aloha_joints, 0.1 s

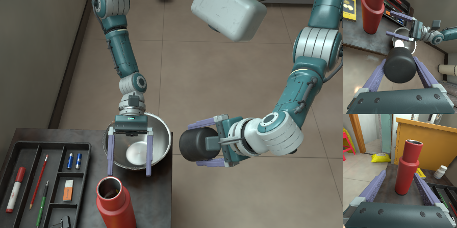R joints -21 27 -25 84 68 28 136, 336 -235 180, 96 3 -29, 4 -100 5, 80. L joints 44 -9 -32 52 55 -96 149, 310 -76 267, -36 -51 -78, -80 -26 54, 72. Torso joints 408. Camera 680 -139 876, -60 0 -80, -2 100 2
[0.766, -0.155, -0.565, 0.907, 0.961, -1.673, 2.597, 0.90, -0.360, 0.476, -0.437, 1.458, 1.186, 0.484, 2.376, 1.00, 0.408]

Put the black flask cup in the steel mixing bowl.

[0.766, -0.155, -0.566, 0.909, 0.960, -1.673, 2.599, 0.75, -0.469, 0.529, -0.483, 1.622, 1.108, 0.510, 2.309, 1.00, 0.408]
